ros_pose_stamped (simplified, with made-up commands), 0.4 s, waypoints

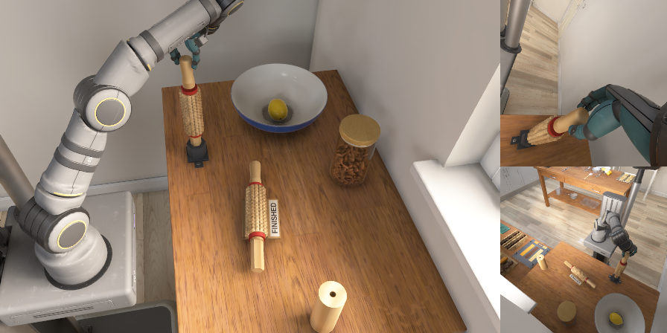R 360 310 322, 0 0 -100, -76 65 0, 30, tips 13 18 105, 20 61 106, 6 60 106. Base. Camera 352 -532 924, 12 64 -76, 98 -18 1
pose: {position: {x: 0.3598, y: 0.3100, z: 0.3223}, orientation: {x: 0.420, y: -0.908, z: -0.001, w: 0.000}}
gripper: {position: 0.0302}
thumb: {thumb_x: 0.0129, thumb_y: 0.0176, thumb_z: 0.1048}
index: {index_x: 0.0196, index_y: 0.0607, index_z: 0.1058}
middle: {middle_x: 0.0055, middle_y: 0.0601, middle_z: 0.1060}
base: {forward: 0.0000, left: 0.0000, turn_left: 0.000}

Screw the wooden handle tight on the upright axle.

pose: {position: {x: 0.3597, y: 0.3100, z: 0.3223}, orientation: {x: 0.420, y: -0.908, z: -0.001, w: 0.000}}
gripper: {position: 0.0091}
thumb: {thumb_x: 0.0134, thumb_y: 0.0284, thumb_z: 0.1027}
index: {index_x: 0.0193, index_y: 0.0534, index_z: 0.1043}
middle: {middle_x: 0.0051, middle_y: 0.0525, middle_z: 0.1041}
base: {forward: 0.0000, left: 0.0001, turn_left: 0.000}
